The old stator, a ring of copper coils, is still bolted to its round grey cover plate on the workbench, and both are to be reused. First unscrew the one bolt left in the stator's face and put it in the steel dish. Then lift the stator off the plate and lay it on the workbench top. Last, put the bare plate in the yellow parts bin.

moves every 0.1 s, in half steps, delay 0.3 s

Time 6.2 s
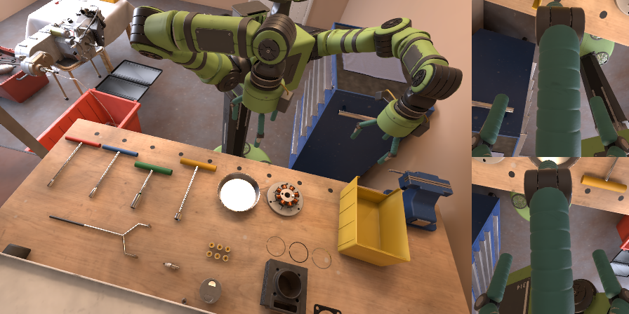C556 R521608345500600500415500447102e460569375 L610624348500600500415500447102e623580416

hold
R502504500500502500500
R506508498500506500500
R514520495500516500500
R523534491500524500500
R533548488500534500500
R541558487500542500500
R545564485500548500500
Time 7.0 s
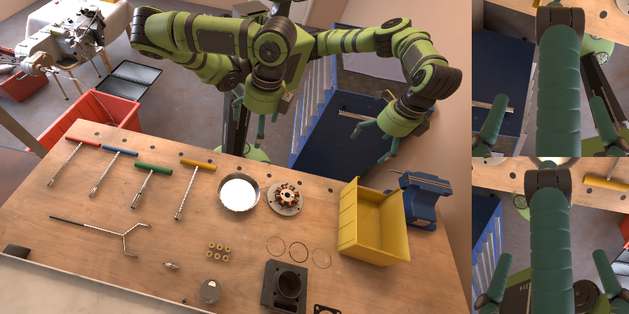C556 R522609345500600500412500452102e461568375 L610624348500600500415500447102e623580416

R545566483500548500500e534498474
R545566483500548500500e534506466
R547566483500548498500e533516460
R547568485500550498500e535516460
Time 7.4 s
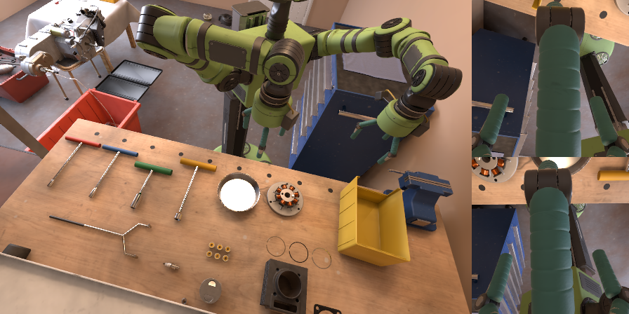C556 R529619343500600500403500474102e467567372 L610624348500600500415500447102e623580416

R547568483498550500500e537522458
R547566485498550500500e537528454
R547566483500550500500e535534452
R545566483500550498500e535538452
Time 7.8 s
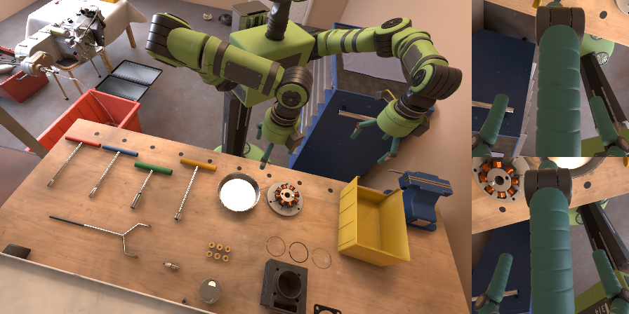C556 R537631340500600500400500503102e473569365 L610624348500600500415500447102e623580416

R545566483500550498500e539534456
R545566485500548498500e541534461
R547566485498548498500e544534463
R547568485498548500500e546538465
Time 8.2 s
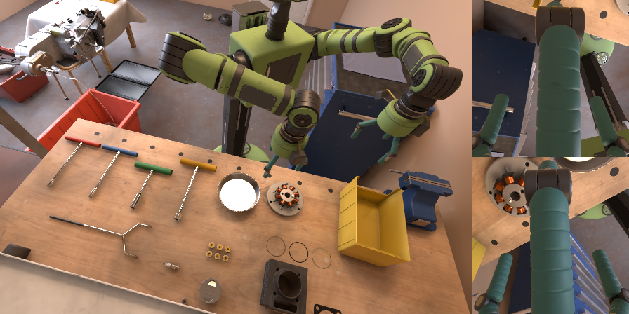C556 R544642337499600500405499531102e480575357 L610624348500600500415500447102e623580416

R547568483500550500500e550534469
R545564485500548500500e552526475
R541558485500544498500
R533546490498534498500
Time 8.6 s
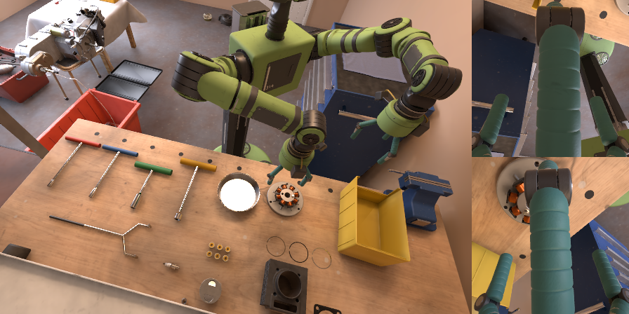C556 R552653334499600500418500557102e488581351 L610624348500600500415500447102e623580416

R522534493498524498500
R512518495500514500500
hold
hold
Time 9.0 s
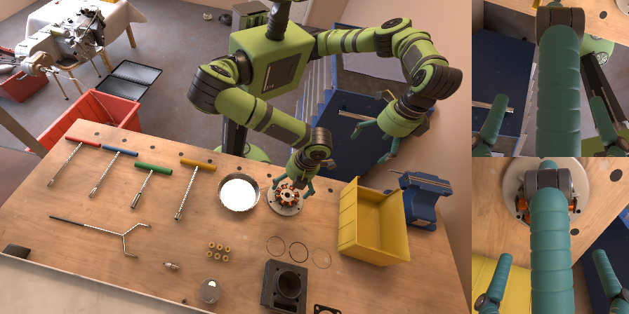C556 R559663332500600500434500575102e495583349 L610624348500600500415500447102e623580416

R500502500
hold
hold
R500512500
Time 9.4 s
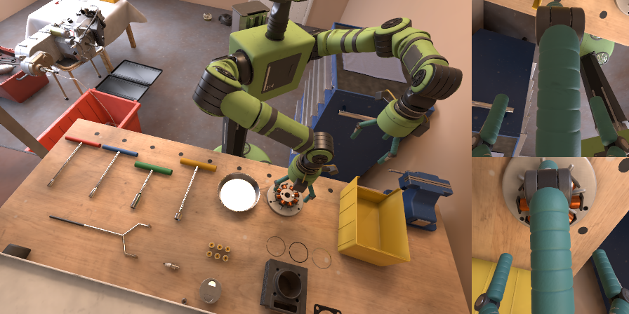C556 R560664331500600500437500578102e496584348 L610624348500600500415500447102e623580416

R500528500
R500552500
R500568500
R500570500
R500564500e509534485
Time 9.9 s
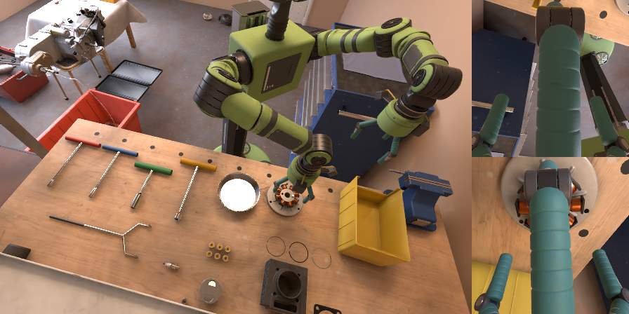C556 R560668331500600500437499578102e497585347 L610624348500600500415500447102e623580416

R500548500e505530486
R500532500
R500518500
R500508500
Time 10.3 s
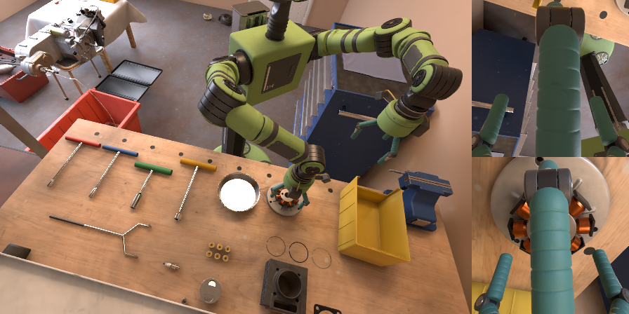C556 R560679331500600501437499578102e499590345 L610624348500600500415500447102e623580416

hold
R500500500500500500462
hold
hold
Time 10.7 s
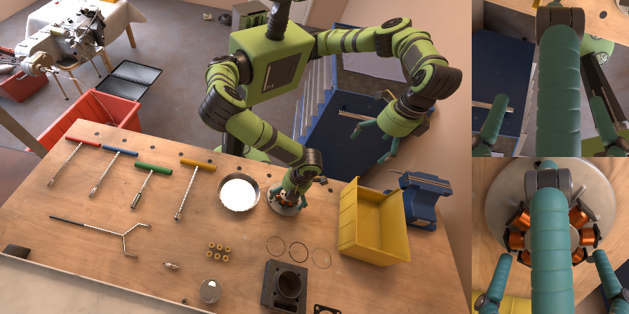C556 R560681331500600500437499578102e500592344 L610624348500600500415500447102e623580416

hold
hold
hold
R498500500
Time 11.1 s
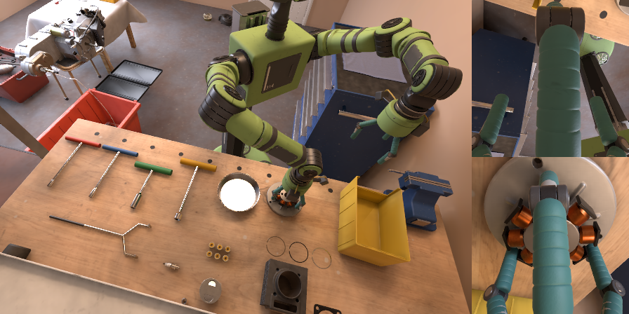C556 R560681331500600500437500578085e500592344 L610624348500600500415500447102e623580416

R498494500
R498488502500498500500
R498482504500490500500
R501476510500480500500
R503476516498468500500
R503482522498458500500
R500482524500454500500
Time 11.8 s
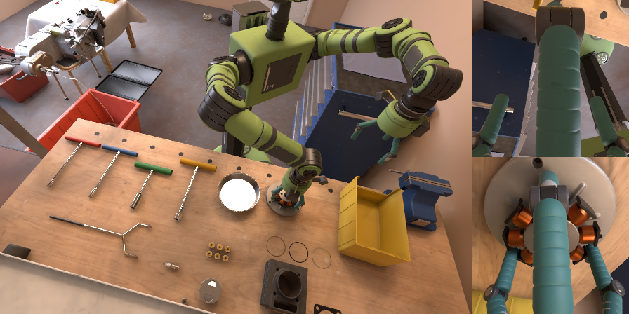C556 R560681332500600501435499576085e499591345 L610624348500600500415500447102e623580416

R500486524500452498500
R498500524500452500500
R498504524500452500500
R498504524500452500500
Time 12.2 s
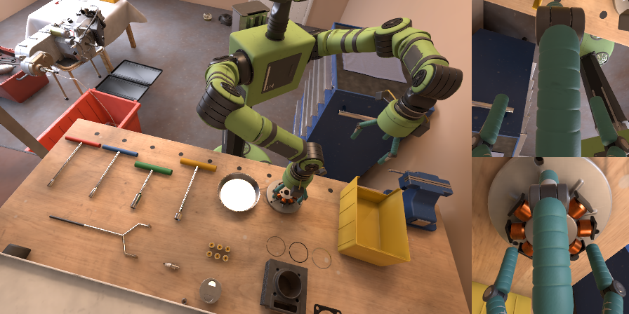C556 R560677335500600500417500555087e498590345 L610624348500600500415500447102e623580416

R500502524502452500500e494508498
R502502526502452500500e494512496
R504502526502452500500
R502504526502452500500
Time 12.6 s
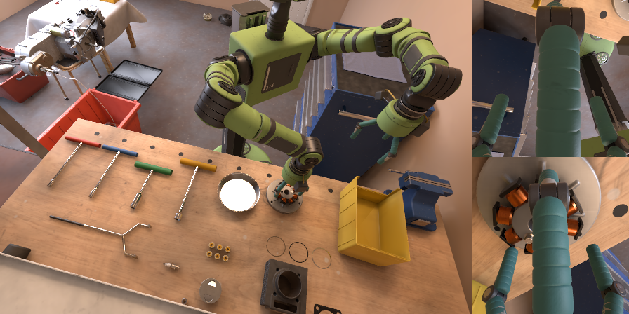C556 R559677338500600499406500533089e497590345 L610624348500600500415500447102e623580416

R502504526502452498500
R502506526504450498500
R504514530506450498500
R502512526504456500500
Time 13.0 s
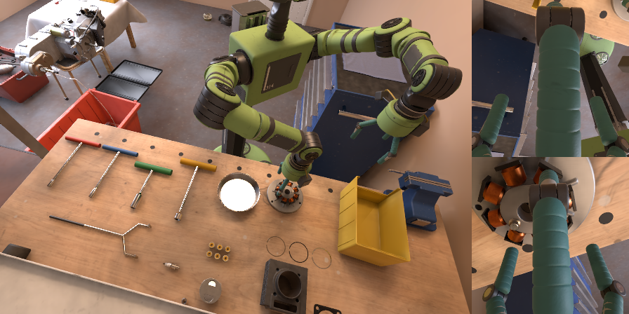C556 R559676342499600498400499503067e496590345 L610624348500600500415500447102e623580416

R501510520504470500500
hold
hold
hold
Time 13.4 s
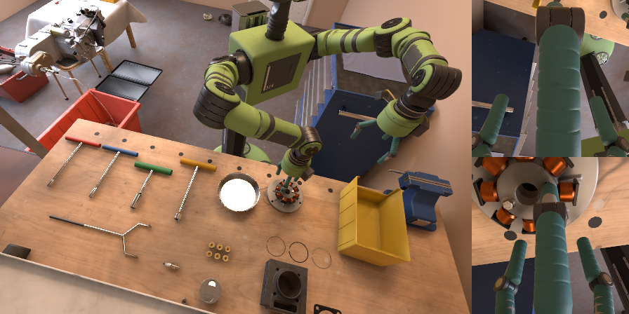C556 R560676346499600498403499477065e496590345 L610624348500600500415500447102e623580416

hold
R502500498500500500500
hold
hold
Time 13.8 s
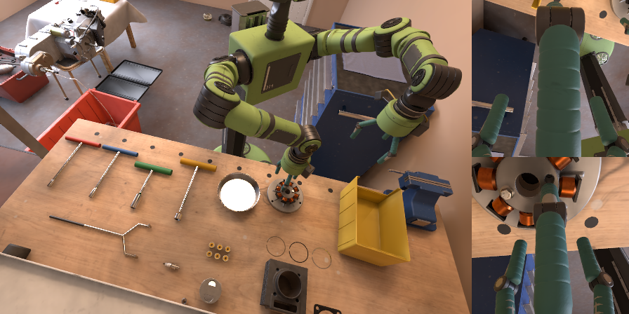C556 R560676347499600498403499475064e497590345 L610624348500600500415500447102e623580416

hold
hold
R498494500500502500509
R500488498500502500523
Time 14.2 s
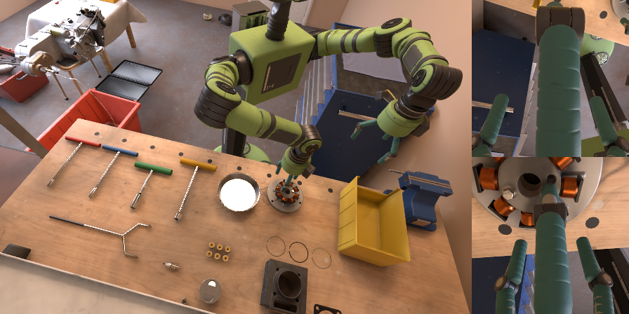C556 R560676346499600498403499475064e497590345 L610624348500600500415500447102e623580416

R500480494500510500500
R501478486502518500512
R501484478502530500500
R502492470502538498504
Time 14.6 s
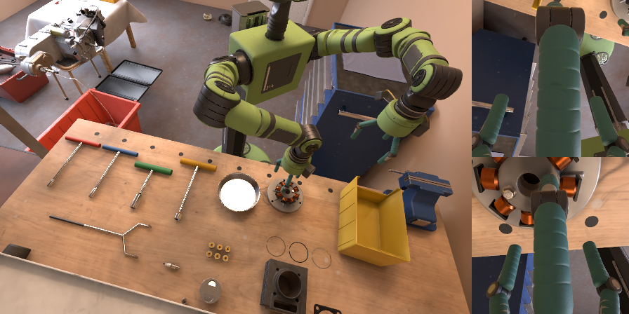C556 R560675346499600498403499477087e496589345 L610624348500600500415500447102e623580416

R502500466502544498500
R502502462502546498504
R502504464502546500500
R502506466502544500500
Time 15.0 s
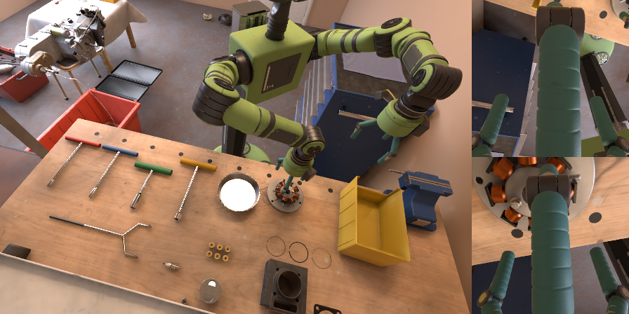C556 R560673341500600499400500500099e496589346 L610624348500600500415500447102e623580416

R502514472502536500500
R501524480500526500500
R501534488500514500500e507522490
R500540494
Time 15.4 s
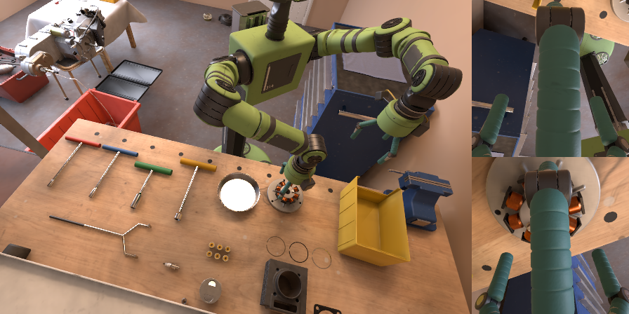C556 R561674336500600501402500522100e497589345 L610624348500600500415500447102e623580416

R500536498
R500526500
R500516500
hold
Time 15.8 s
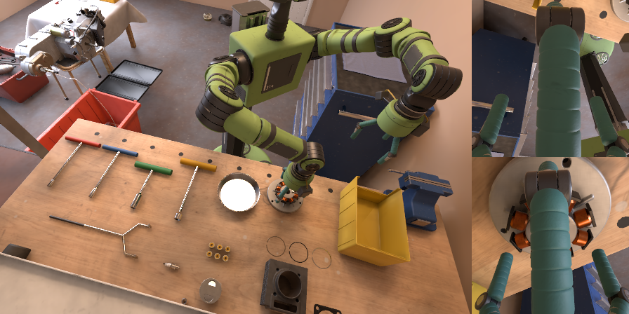C556 R561680334500600501404500528101e498593344 L610624348500600500415500447102e623580416

hold
R500500500500500500463
hold
hold
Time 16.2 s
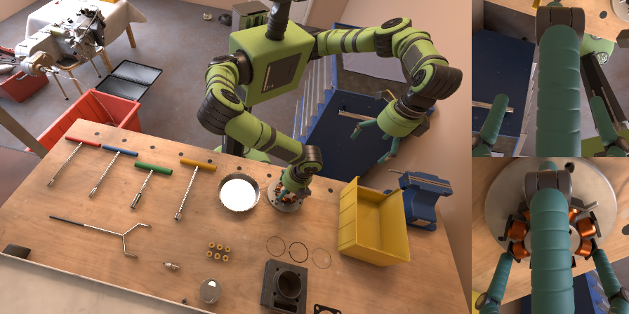C556 R561682334500600501404500528101e499594344 L610624348500600500415500447102e623580416

hold
hold
hold
hold
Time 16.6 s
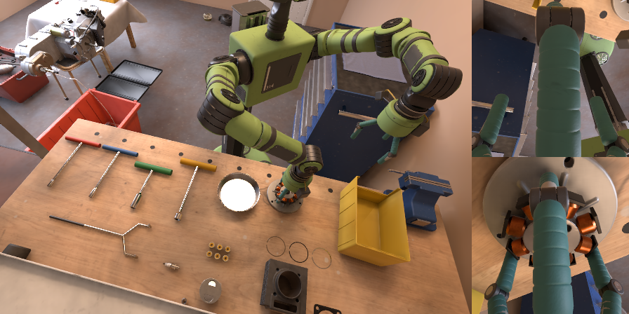C556 R561682335500600501404500528082e499594344 L611624348500600500415500447102e623580416

R496502500498496500500
R496502502498490500500
R495502508498478500500
R495502514498466500500
R497500518500458500500
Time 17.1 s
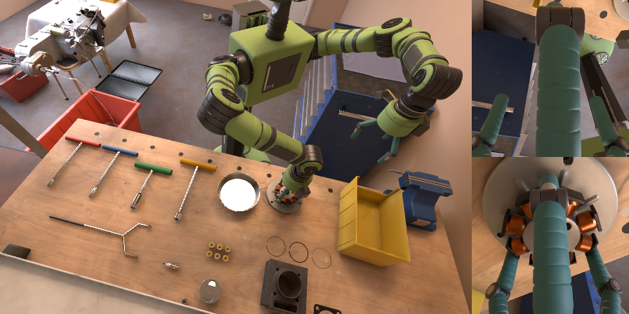C556 R561681335500600501404500527082e498594344 L610624348500600500415500447102e623580416

R497500522502452500500
R498500526502452498500
R500500526502450498500
R498500524502450498500
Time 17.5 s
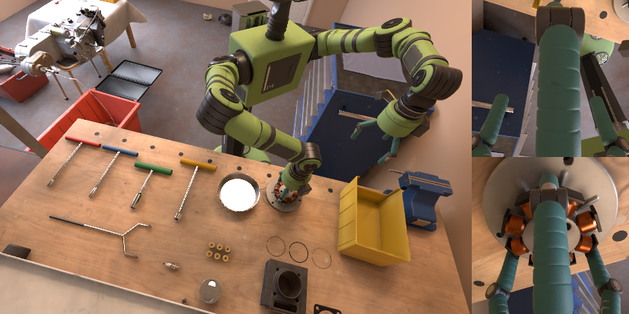C556 R560682337500600500400500503082e498593344 L610624348500600500415500447102e623580416

R498500524502452498500
R498500524502452498500
R498498524502452498500e490508497
R500498526502452498500
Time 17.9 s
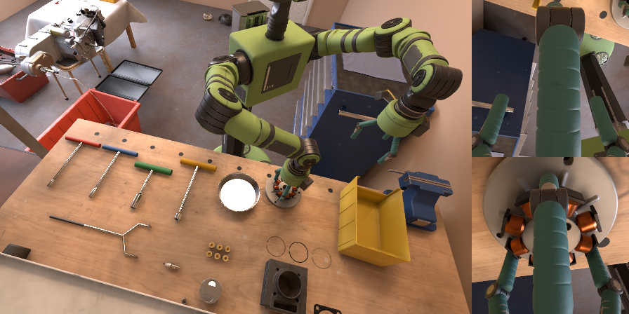C556 R559682341500600499403499475082e497593344 L610624348500600500415500447102e623580416

R500498524502452500500
R498498524502452500500
R498498524502452498500
R498498524502452498500
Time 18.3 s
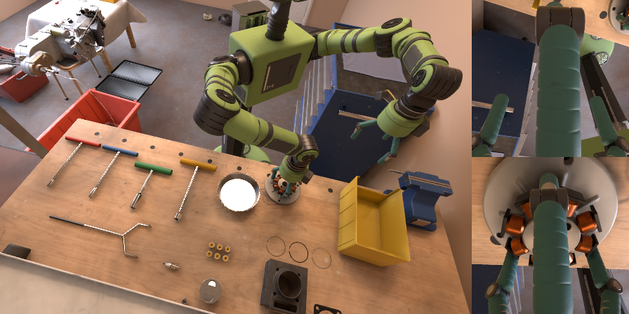C556 R559682344500600500412500453082e497594344 L610624348500600500415500447102e623580416

R499498522500452498500
R498498524500452500500
R497498522500454500500
R497498522500456500500e494506498
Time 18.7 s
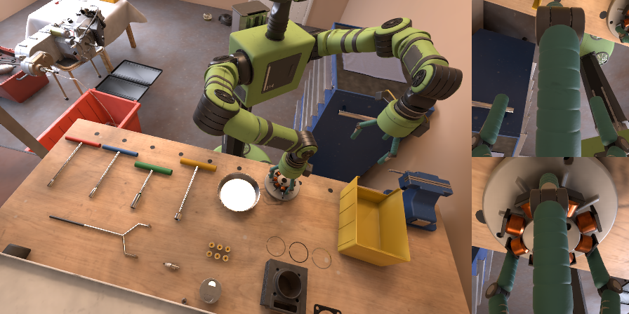C556 R559682348500600500428500431082e496594343 L610624348500600500415500447102e623580416

R497498520500458498500
R497498518500464498500
R499498512500474498520
hold
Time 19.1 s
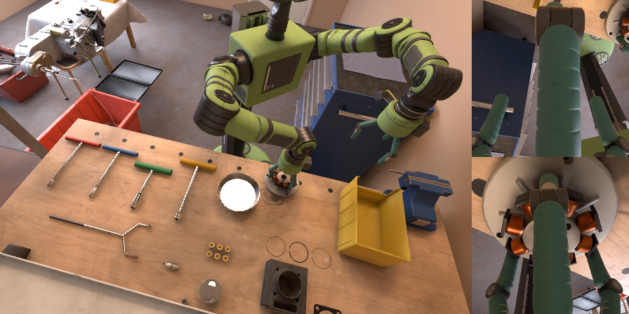C556 R559682351500600500448500414082e496595343 L610624348500600500415500447102e623580416

hold
hold
R500500500500500500500
hold
